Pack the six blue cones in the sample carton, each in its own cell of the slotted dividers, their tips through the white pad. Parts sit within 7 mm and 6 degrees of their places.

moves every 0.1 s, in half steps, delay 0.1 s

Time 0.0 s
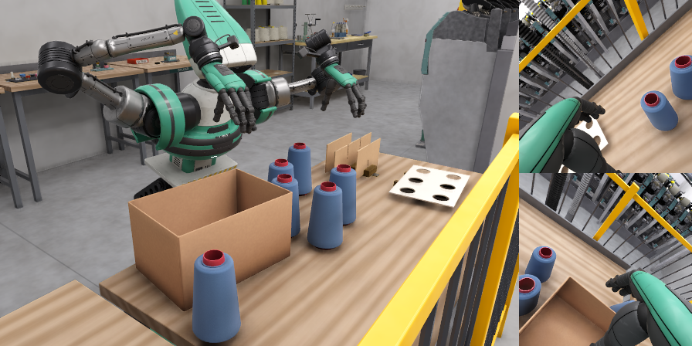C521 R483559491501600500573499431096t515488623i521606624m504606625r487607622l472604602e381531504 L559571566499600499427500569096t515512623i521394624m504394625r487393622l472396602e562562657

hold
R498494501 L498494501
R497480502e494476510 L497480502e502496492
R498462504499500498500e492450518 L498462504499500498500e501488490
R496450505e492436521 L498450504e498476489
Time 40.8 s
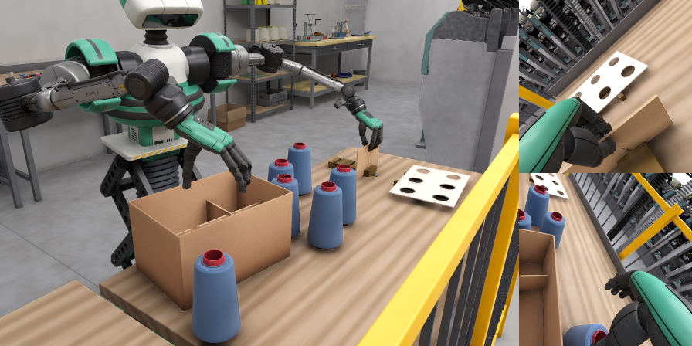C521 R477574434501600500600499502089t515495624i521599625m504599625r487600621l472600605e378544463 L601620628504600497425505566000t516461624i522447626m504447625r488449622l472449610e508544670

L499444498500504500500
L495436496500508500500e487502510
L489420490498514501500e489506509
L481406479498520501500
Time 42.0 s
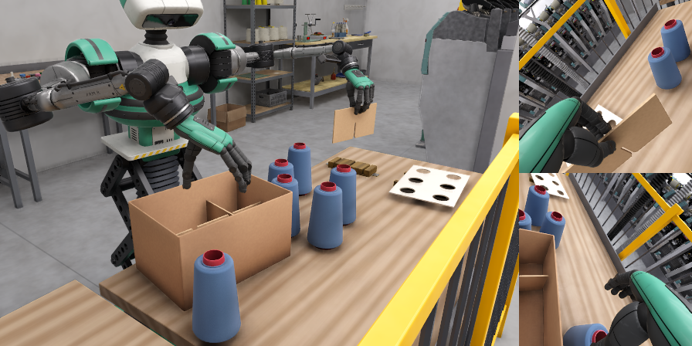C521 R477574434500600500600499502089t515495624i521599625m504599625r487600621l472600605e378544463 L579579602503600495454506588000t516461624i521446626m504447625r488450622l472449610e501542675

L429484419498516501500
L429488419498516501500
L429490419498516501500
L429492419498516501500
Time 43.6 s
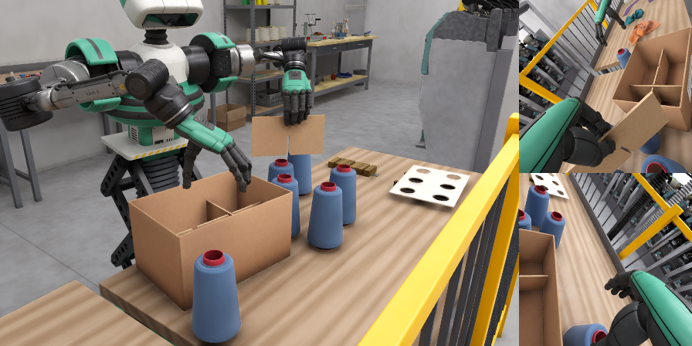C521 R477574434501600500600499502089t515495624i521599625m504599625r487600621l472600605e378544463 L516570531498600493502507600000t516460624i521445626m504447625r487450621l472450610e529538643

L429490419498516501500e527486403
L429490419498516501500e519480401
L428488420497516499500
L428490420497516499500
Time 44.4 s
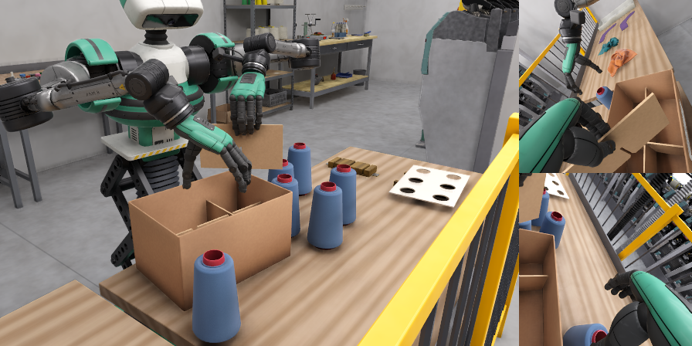C521 R477574434500600500600500502089t515495624i521599625m504599625r487600621l472600605e378544463 L484566495496600493525508596000t515460624i520446626m504447625r487450621l472450610e534533597

L430498420498514501500
L430506420498516501500
L431514422497520499500
L438522430497522499500e452514426
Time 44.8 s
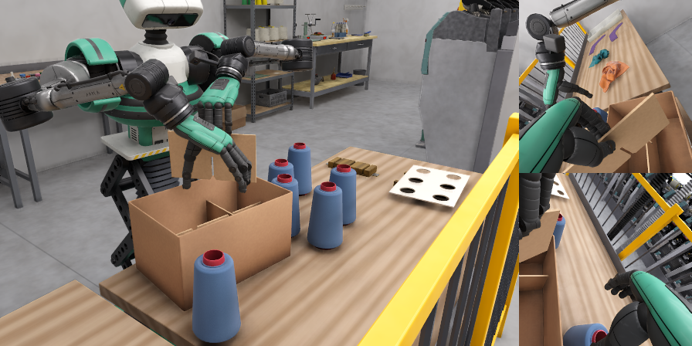C521 R477574434501600500600499502089t515495624i521599625m504599625r487600621l472600605e378544463 L468567477495600493536508593000t515460624i520446626m504447625r487450621l472450610e526532576

R500498500 L460526451498520501500e467520452
L481526476498518501500e484522477
L496518493
hold
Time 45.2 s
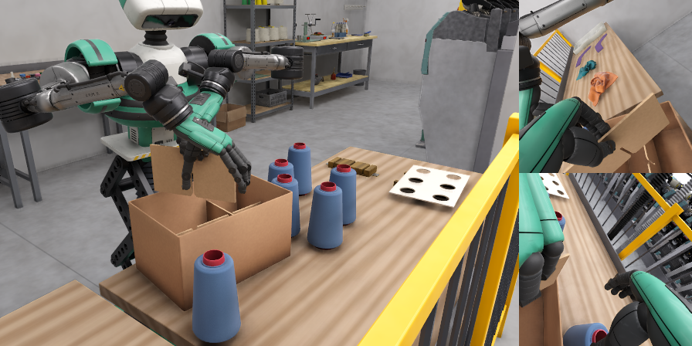C521 R477574434501600501600499502089t515495624i521599625m504599625r487600621l472600605e378544463 L460573468494600493549509587000t515460624i520446626m504447625r487450621l472450610e518536564

L501500502498500501500
Lt499485494i500512495m501501500r501501500
L500502500
L500512500503500501500
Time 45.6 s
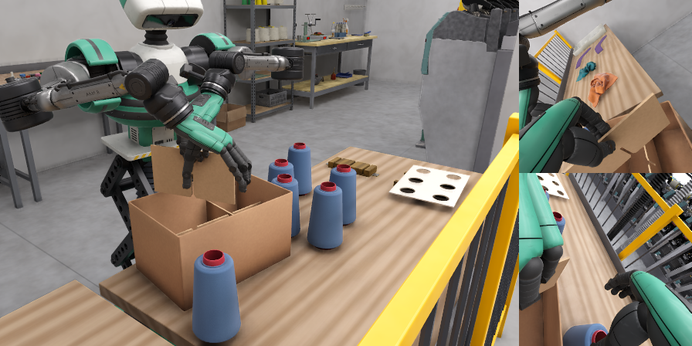C521 R477573434501600500600499502089t515495624i521599625m504599625r487600621l472600605e378544463 L460573468493599493549510586000t515460624i520446626m504447625r487449622l472450610e519536564

L499524498505502501500
L499532498503506501500
L498534501500512500500
L500530500500518500500
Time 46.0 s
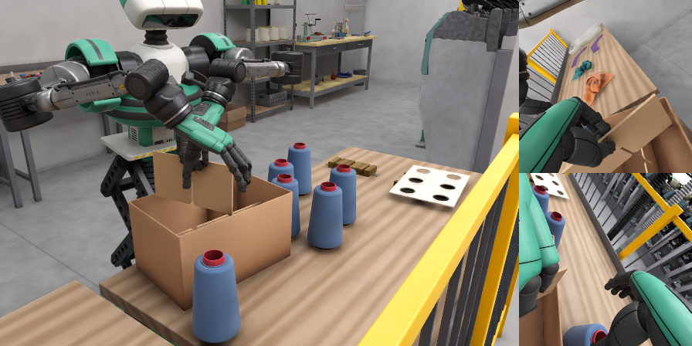C521 R477574434501600500600499502089t515495624i521599625m504599625r487600621l472600605e378544463 L460578468493600495552508585000t515461624i521446626m505447625r488449622l472449610e518539563

L500524500500522500500
L500524500500524500500
L500524500500526500500
L498524501500526500500
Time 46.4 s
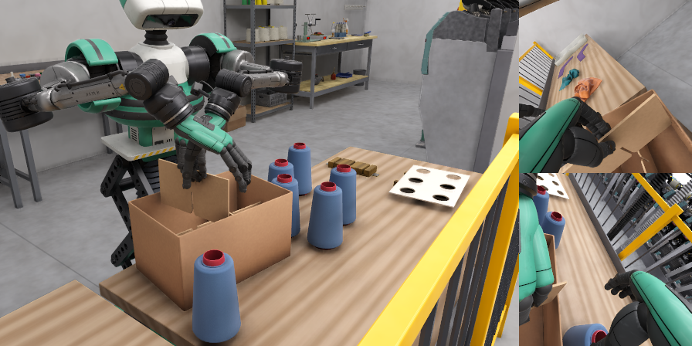C521 R477574434501600500600499502089t515495624i521599625m504599625r487600621l472600605e378544463 L460584468492600496566508575000t515461624i521446626m505447625r488449622l472449610e517545562

L498524501500524500500
L500522500498520501500
L501524502500518500500
L501526502500516500500e490508492
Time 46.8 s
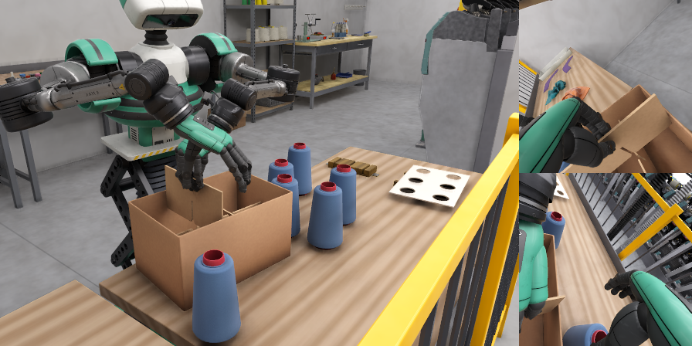C521 R477574434501600500600499502089t515495624i521599625m504599625r487600621l472600605e378544463 L460590468491600497578509562000t515461624i521446626m505447625r488449622l472449610e514550560

L500528500500512500500e492510493
L500530500500508500500e491516496
L498534501500506500500t501484494m500502499e492518498
L498534501500504500500
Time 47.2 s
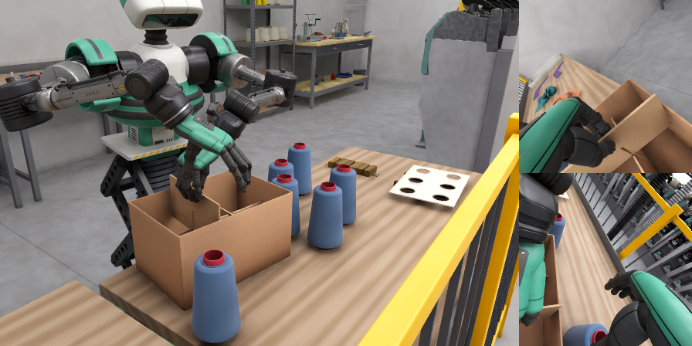C521 R477573434501600500600499502089t515495624i521599625m504599625r487600621l472600605e378544463 L460596468491600498583509556000t515461624i521446626m505447625r488449622l472449610e512553559

L501534502
L501526502
hold
hold
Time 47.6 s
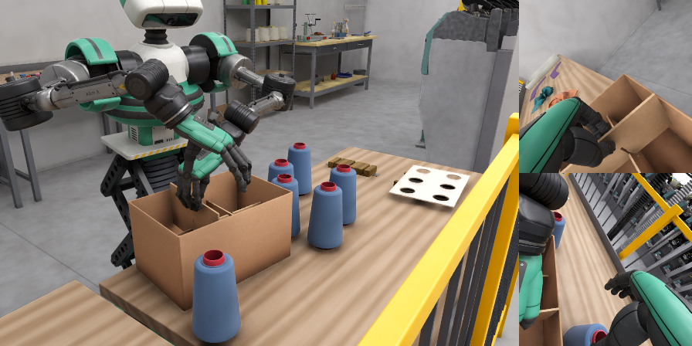C521 R477574434501600500600499502089t515495624i521599625m504599625r487600621l472600605e378543463 L460601468491600498583509554000t515461624i521446626m504447625r488449622l472449610e511556559

hold
L501516502497496499500
L501530502495492499500
L501538502
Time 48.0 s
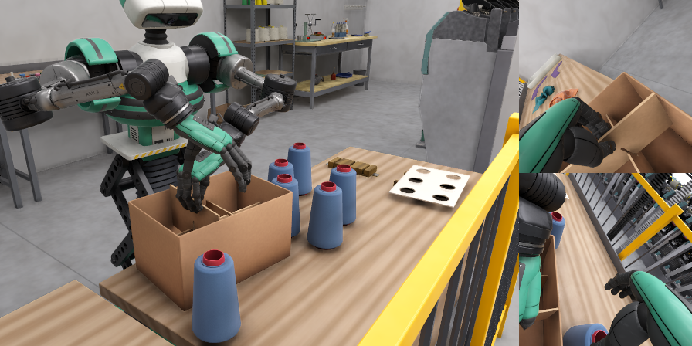C521 R477573434501600500600499502089t515495624i521599625m504599625r487600621l472600605e378543463 L460603468491600496582510556000t515460624i521446626m504447625r488449622l472449610e512556559

L500536500
L500536500
L498534501
L500522500
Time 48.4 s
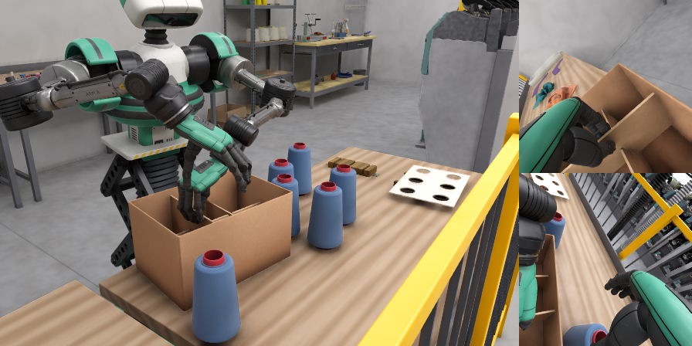C521 R477573434501600500600499502089t515495624i521599625m504599625r487600621l472600605e378543463 L460610468491600495582510557000t515461624i521446626m504447625r488449622l472449610e512560561

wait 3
Lt500492498i500506498m500501500r500501500
L500502500t500499500i500501500m500501500r500501500
L500500500t500501500i500499500m500499500r500499500l500499500
L498498501t500501500i500498500m500498500r500498500l500498500
L498490501497498495500t500502500i500498500m500497500r500497500l500497500
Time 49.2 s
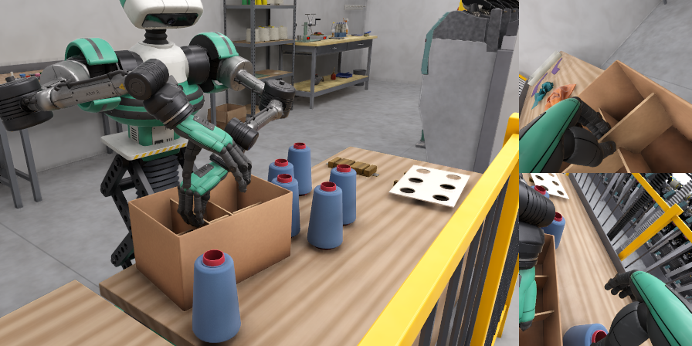C521 R477573434501600500600499502089t515495624i521599625m504599625r487600621l472600605e378543463 L460611468491600495582510557001t515462625i521445626m504447625r488449622l472449610e511561560

L498480501496498489500t500502500i500497500m500496500r500496500l500496500e512474500
L498472501494498485500t500507499i500493499m500493500r500493499l500489500e512466500
L498468501493496483500t500506499r500493499e510466501
L498472501494496485500m500495500r500492500l500493500e507470500
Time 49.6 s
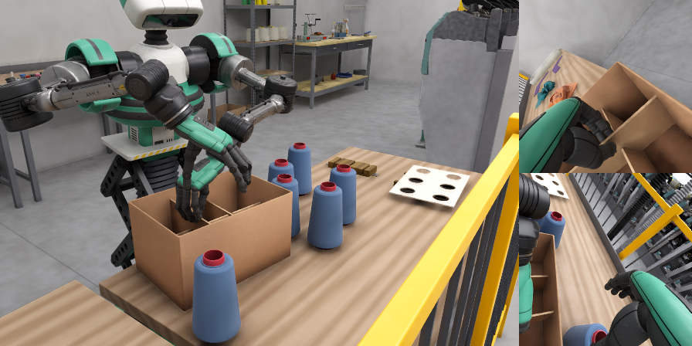C521 R477574434500600501600500502089t515495624i521599625m504599625r487600621l472600605e378544463 L460607468499600492581506558008t515465625i521442626m504442625r488444622l472444610e513557560

L500480500495498491500t500499500i500501500m500499500r500499500l500499500e504480500
L510486501497500495500t500493500i500503500m500502500
L520494502t500498500i500501500m500502500r500502500
L515506503t500498500i500501500m500501500r500501500
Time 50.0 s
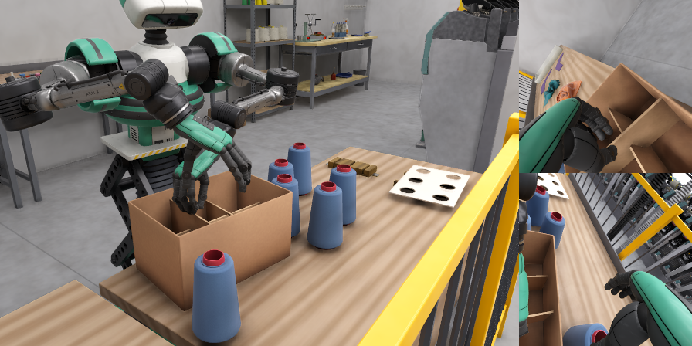C521 R477573434501600500600499502089t515495624i521599625m504599625r487600621l472600605e378543463 L461603468507599488581502559014t515467624i521439625m504438625r488439621l472438610e515552561

L505514501t500494498i500504499m500502499
L500522500t499500500i499500500m499500500
L500528500t500495498i500502499m500502499
L499534503t501491497i500503499m500503499r500502500l500502500
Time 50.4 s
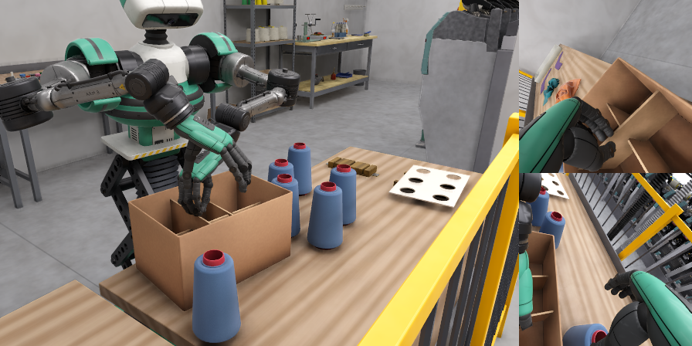C521 R477573434501600500600499502089t515495624i521599625m504599625r487600621l472600605e378543463 L463605468507599488581502559006t515462623i521443624m504440625r488440621l472438610e515553562

L499540503t502489496i500504499r500504500l500504500
L501538502t501491497
L503534501
L501522502t500504502i500498501m500499501
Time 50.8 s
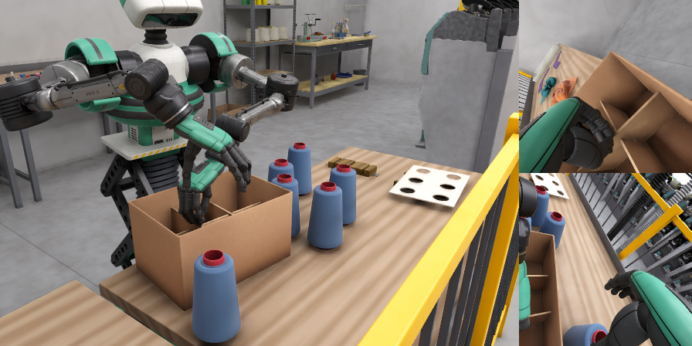C521 R477573434501600500600499502089t515495624i521599625m504599625r487600621l472600605e378543463 L462612468507599488581502559000t516455621i520445623m504443624r488443621l472441610e514557562

Lt500507502i500496501m500498501
Lt499510503i501496502r500497500l500496500
Lm500499501
L501502502i501496503r500497500
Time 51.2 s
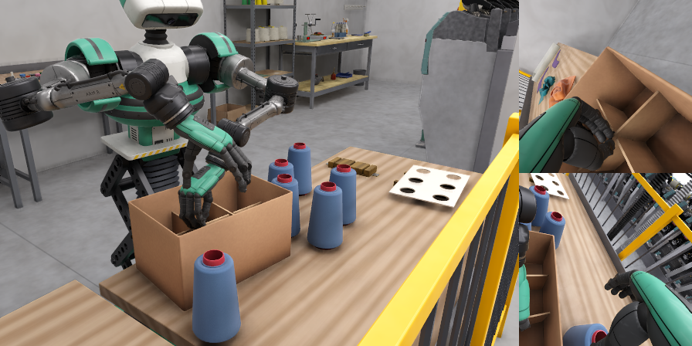C521 R477573434501600500600499502089t515495624i521599625m504599625r487600621l472600605e378543463 L463614468507599488581502559003t515461623i520444624m504442625r488444621l472442610e514558562

L503490501i501495502
L504474502500500500500i500495502e507482500
L502446499i500499500e510470501
L500424500i499501499e509464499
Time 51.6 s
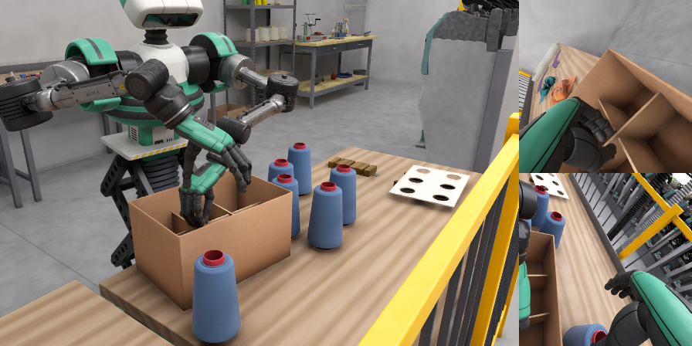C521 R477574434501600500600499502089t515495624i521599625m504599625r487600621l472600605e378544463 L463611468507599488581502559010t515465624i522439626m504441625r488441621l472438610e515556562

L502418511501500502500i500502499e513462506
R499500503 L513426527503498501500t500503501i500498500m500497500r500497500l500497500
R506504515 L532450555504496502500t500508500i500492500m500491500r500491500l500493500
R514506529 L550476582504496502500t500514500i500487500m500487500r500487500l501490500
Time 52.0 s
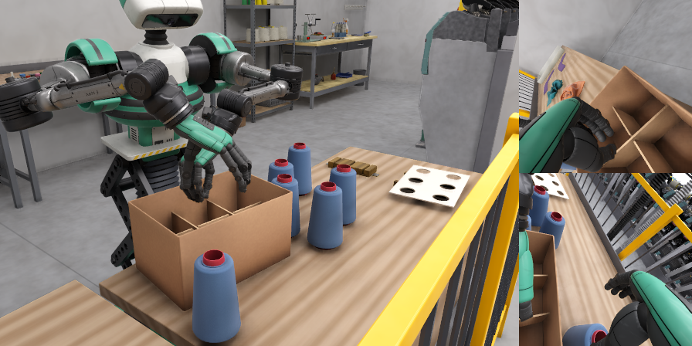C521 R477573434501600500600499502089t515495624i521599625m504599625r487600621l472600605e378544463 L464595471506599488580502559010t515466624i521440625m504441625r488440621l472438610e518548564

R526510549 L559490593504498502500t500517500i500483500m500487500r500484500l500487500e557496590
R536516569 L559496597504498502500t500518500i500482500m500485500r500482500l500483500e550496594
R538520582 L556498597504498502500t500519500i500482500m500484500r500485501l500483499e542500596
R541520587 L556500597t501519500i500482500m500482501r500483500l500483498e533504601
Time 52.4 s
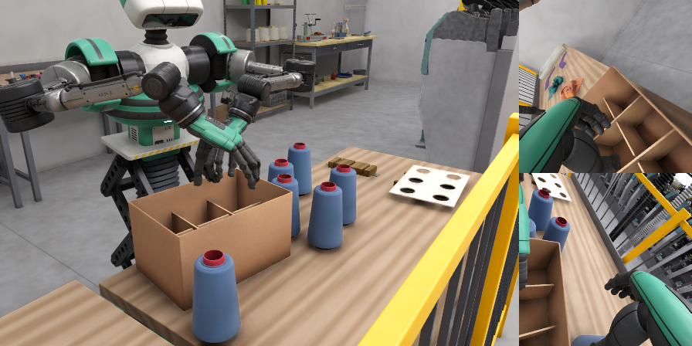C521 R482576444500600500600499502089t515495624i521599625m504599625r487600621l472600605e379544463 L476591490505599490579502561044t514483625i521423626m504426625r488423621l472423610e530547583

R544520588 L558502596504500502500t501517500i500484500m500481500r500485500l500486496e526504608
R544520588 L558504596504498502500r500487499l500491497e517502608
R542520589 L558504596505498501500t500505500m500492499l500494498e509500606
R542520589 L559504597505498501500r500497500l500497499e500498607
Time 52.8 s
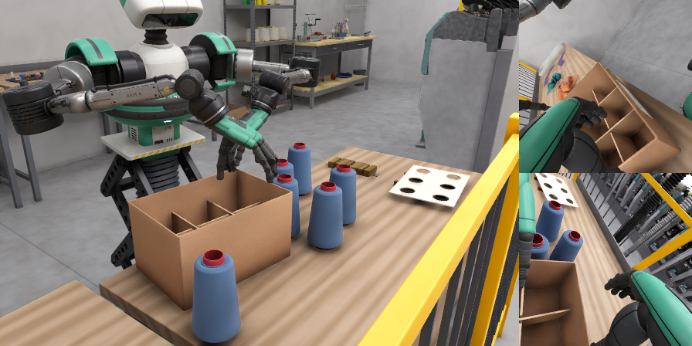C521 R492581463500600500600500502089t515495624i521599625m504599625r487600621l472600605e384546463 L488591511504600491578502562087t515504625i521402626m504403626r487403622l472404606e536547606

R543520586 L558504596504498502500e491494607
R543520586 L556504597504498502500
R542518589 L556502597504498502500
R542522589e561502513 L558504596505498501500
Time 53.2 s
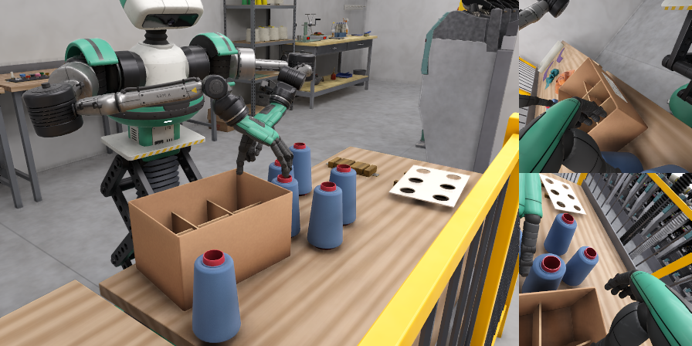C521 R501585482500600501600500502089t515495624i521599625m504599625r487600621l472600605e395547464 L501592532503600494577502564090t515505625i521401626m504401625r487400622l472401605e534546630

R544520588500498500500e563500517 L558504596505498501500
R542520584e563504521 L559504597504498502500
R536518574500500500500 L559502597504498502500
R528514560 L558502596504498502500
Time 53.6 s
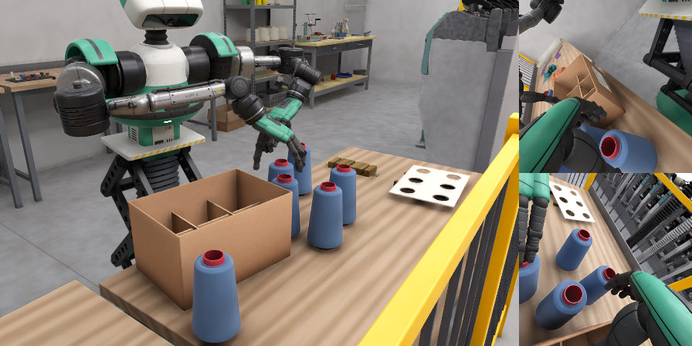C521 R511590501500600501600500503089t515495624i521599625m504599625r487600621l472600605e408548467 L513592553502600496576501565090t515505625i521401626m504401625r487400622l472401605e525543650

R520508542 L557504594504498502500
R511504523 L556504592504498502500
R503502510 L548502578504498502500
L537502559
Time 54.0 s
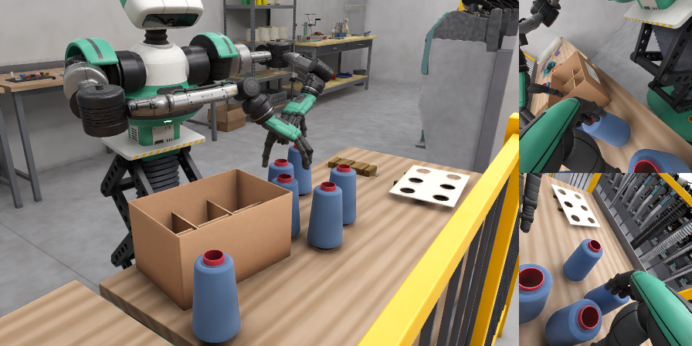C521 R516592511500600501600500503089t515495624i521599625m504599625r487600621l472600605e416549471 L526593573500600498575502567090t515505625i521401626m504401625r487400622l472401605e515539664

L524502537503500501500
L512500521
L505500509
L502500503
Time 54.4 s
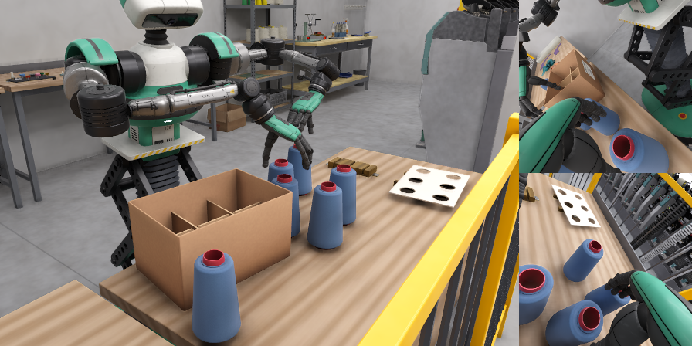C521 R516592512500600501600500503089t515495624i521599625m504599625r487600621l472600605e416549471 L531593582499600499574501567090t515505625i521401626m504401625r487400622l472401605e511538668

R500500500
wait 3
Rt500499500
Rt500498500i501502500m500501500r500492501l500498501
Rt500496500i502504500m501504500r500470495l502479505
Rt500495499i502504500m502506500r502444469l505452496
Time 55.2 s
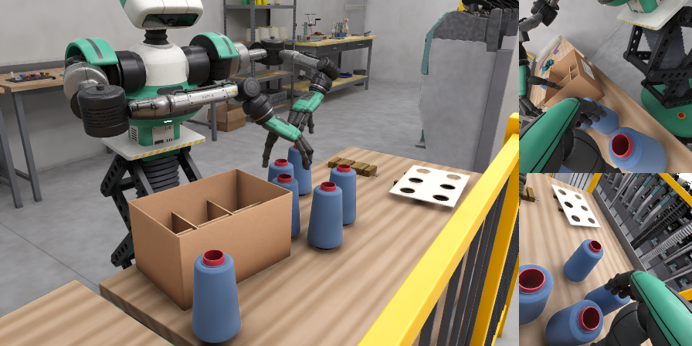C521 R516593511500600501600500503091t515494624i521600625m504599625r487599621l472600605e416549471 L532593583499600499574501567090t515505625i521401626m504401625r487400622l472401605e511538668

Rt500495499i502504499m502506500r502450451l507441470
Rr503472455l505461452
Rl502485462
Rl499502481
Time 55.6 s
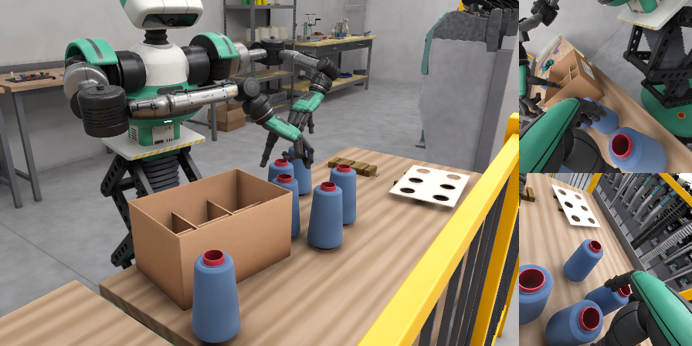C521 R516593511500600501600500503096t515488623i523603625m506606625r490541577l479538581e416549471 L532593583499600499574501567090t515505625i521401626m504401625r487400622l472401605e511538668

Rr500500498l500502495
Rr500500496l500501496
Lt500502500i501498500m500499500r500508500l500501501
Rr500500497 Lt500504499i502495499m501497500r500535493l501519505
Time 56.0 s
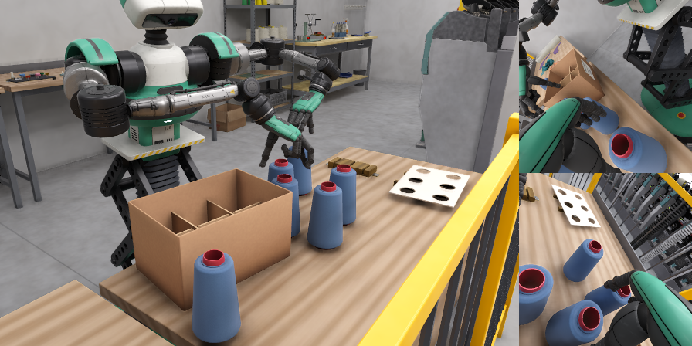C521 R516593511500600501600500503096t515487623i524602625m506606625r490540569l478540561e416549471 L532593583499600499574501567090t515505625i521401626m504401625r487400622l472401605e511538668

Lt500506499i502494499m502494500r502555471l506549495
Lm502494500r503549453l507559469
Lr503526453l505540449
Ll501511459
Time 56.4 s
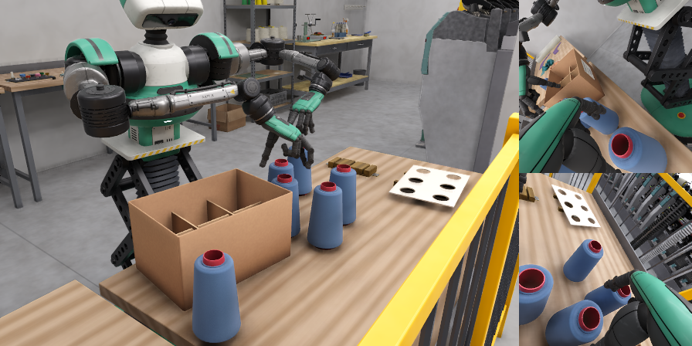C521 R516593511500600501600500503096t515487623i524602625m506606625r490540566l478539559e416549471 L532593583499600499574501567096t515511623i523395625m506395625r489454596l477450602e511538668

Lt500501500l499498481
Lr500499497l500499497
Lr500500498l501500498
R500508500t500505501i500497500m500495500 L500508500502498499500t500495502i501505501m500505500
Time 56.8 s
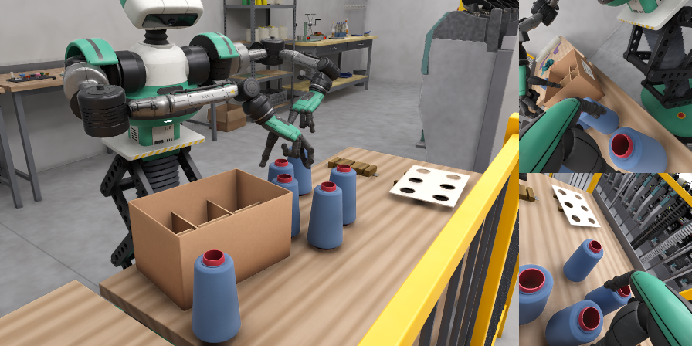C521 R516593511500600501600500503096t515488623i524602625m506606625r490540566l478539559e416549471 L532593583499600499574501567096t515512623i523396625m506394625r490460568l478461561e511538668

R500526500i500497500 L498526501t500493502i501505501r500500499
R499544503m500495500 L498544501t500494501i500503500l500500499
R499556503t500505501i500505498m500499500 L499554503t500497501i500495499m500501500
R500554500t500511502i500503499m500496500r500500498l501500499 L501550502t500492501i500497499m500503500r500500499l500500498
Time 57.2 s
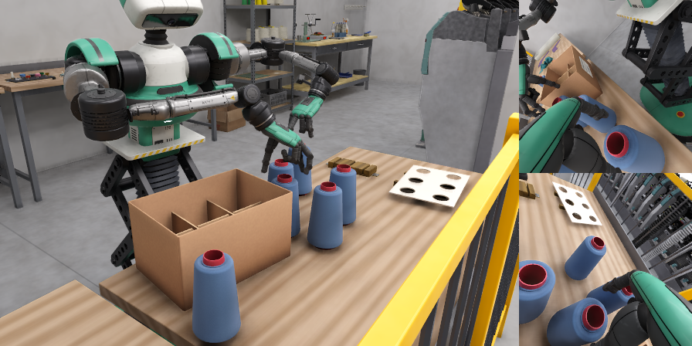C521 R516598512500600501600500503091t515492624i523595627m506601625r490540566l478539559e416552471 L531599583500600500574500568090t515506625i524405627m506398625r490460566l479461560e511538667

R500540500t500506500i501504498m500496500r500500499l501500500e499512503 L500538500t500497500i500496498m500504500r499500500l500499500
R500524500t500508500i501498498m500490500 L500524500t500492499i500504499m500509500l500500501e503510498
R498510501t500507499i501497498m500488500r500500501 L498512501t500493499i500504498m500512500r500500501l500500501
R498506501t500503500i500504498m500495500 Lt500498499i501497498m500505500
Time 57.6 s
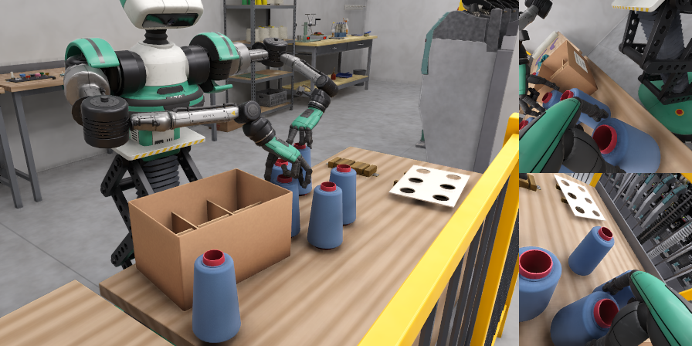C521 R516607511500600500600500503080t515501625i524596627m506596625r490540565l479539559e416555472 L532607583500600500574500568082t515500625i523404627m506403625r490460566l479461559e512539666

Rt500498500i500501499m500495500 L499500498t500496500i501499499m500505500
R500502500i500496500m501500500 L499502498t500501500i500504500m501500500
Ri500496500 Li500505500
Ri500496500m500501500 Li500504500m500499500
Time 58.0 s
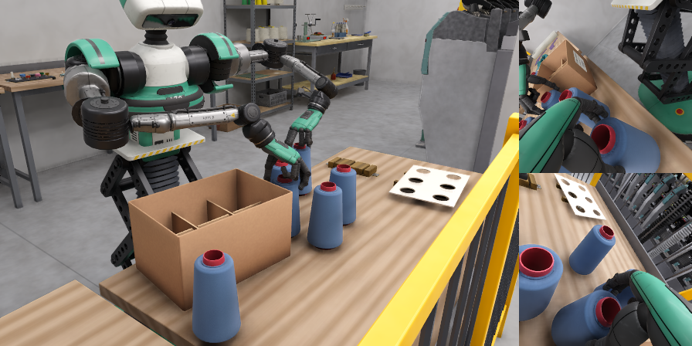C521 R516608512500600501600500503075t515501625i524594626m506589625r490540566l479539559e416556472 L531608583500600500574500568073t515496624i524406626m506410625r490460566l479461560e512539666

Rt500499500i500496500 Li500504500
hold
Ri500496500 Li500504500
Rt500499500i500496500 Lt500491500m500504499r500500499l500500499
Ri500496500 Lt501480499i499507500m500509499r500500497l501500497
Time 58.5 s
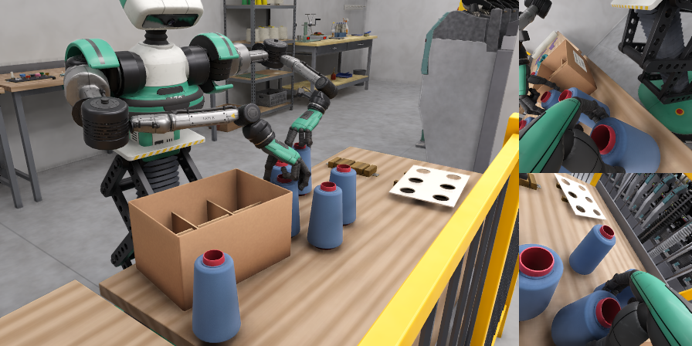C521 R516608512500600501600500503074t515500625i524588626m506590625r490540566l479539559e416556472 L531608583500600500574500568072t515498624i524411626m506409625r490460566l479461560e512539666

Rt501506501i500498500m500497500r500500499 Lt501471498i499512500m500513499
Rt501517500i499494500m500492499r500500497l500500498 Lt501474498i499513500m500512499r500500497
Rt501527499i499489499m500487498 Lt501473497i499516499m500515498r500500497l501500497
Rt501525499i499486500r500500497l500500497 Lr500500497
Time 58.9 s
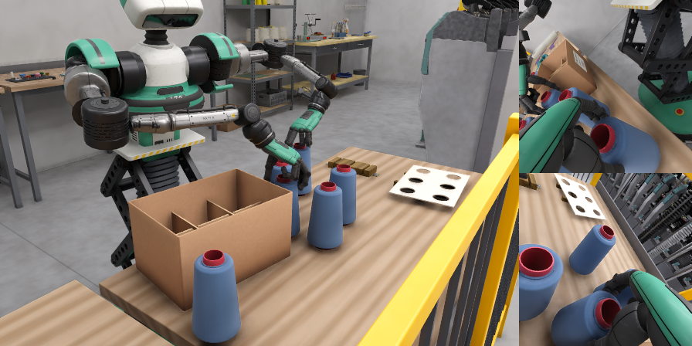C521 R516608512500600500600500503070t515502625i524587626m506587625r490540565l479539559e416556472 L531608583500600500574500568068t515494625i524411625m506411625r490460563l479461557e512539666

Rt501525498i499484499m500487498r500500497 Lr500500497
Rt501525498i499484499r500500497l501500498 Lr500500497l500500498
Rm500487498r500500497l501501498
Rt501526498r500500497l501501498
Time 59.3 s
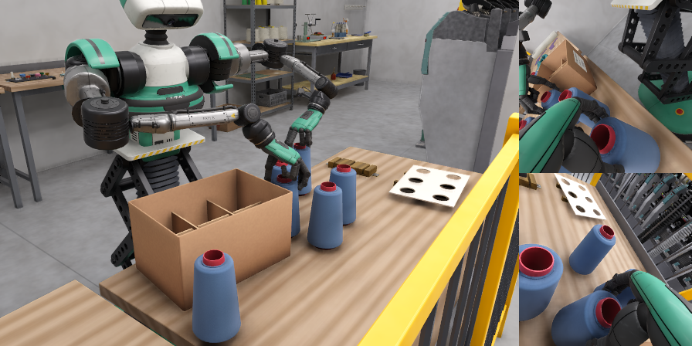C521 R516608512500600501600500503068t515503625i524586626m506586625r490540561l479539556e416556472 L531608583500600500574500568067t515494624i524412625m506412625r490460560l479461554e512539666

R500488500 Lt502472497r500499498l500499498
R500470500500498500500t502526498r500501497l500500498
R500444500500494500500
R498422501500490500500 Lr499499499l500499499
